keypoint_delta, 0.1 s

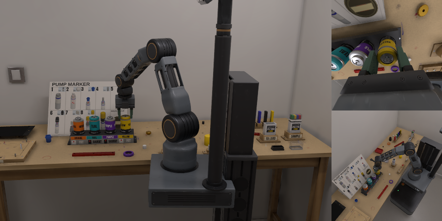R -199 511 1609, -2 99 14, 99 0 12, 48. Base. Camera 647, 0 29 96, 100 -1 0

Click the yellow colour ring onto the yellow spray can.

R500499500485501498515501502 B500500500
